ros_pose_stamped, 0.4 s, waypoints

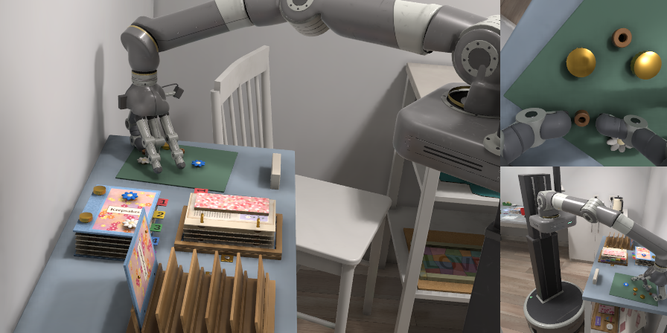R 781 166 9, -6 3 -100, -94 34 7, 24, tips 0 -25 157, 30 122 159, 0 22 160, -30 125 157. Base. Camera -428 1441 866, 51 -73 -45, -79 -60 7
pose: {position: {x: 0.7805, y: 0.1656, z: 0.0088}, orientation: {x: 0.574, y: -0.818, z: -0.029, w: 0.019}}
gripper: {position: 0.0237}
thumb: {thumb_x: 0.0000, thumb_y: -0.0246, thumb_z: 0.1573}
index: {index_x: 0.0303, index_y: 0.1224, index_z: 0.1591}
middle: {middle_x: 0.0000, middle_y: 0.0224, middle_z: 0.1598}
ring: {ring_x: -0.0303, ring_y: 0.1247, ring_z: 0.1570}
base: {forward: 0.0000, left: 0.0000, turn_left: 0.000}

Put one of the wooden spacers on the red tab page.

pose: {position: {x: 0.7808, y: 0.1655, z: 0.0088}, orientation: {x: 0.573, y: -0.819, z: -0.030, w: 0.021}}
gripper: {position: 0.0136}
thumb: {thumb_x: 0.0000, thumb_y: -0.0193, thumb_z: 0.1573}
index: {index_x: 0.0303, index_y: 0.1244, index_z: 0.1571}
middle: {middle_x: 0.0000, middle_y: 0.0161, middle_z: 0.1598}
ring: {ring_x: -0.0303, ring_y: 0.1246, ring_z: 0.1571}
base: {forward: 0.0004, left: 0.0000, turn_left: 0.001}
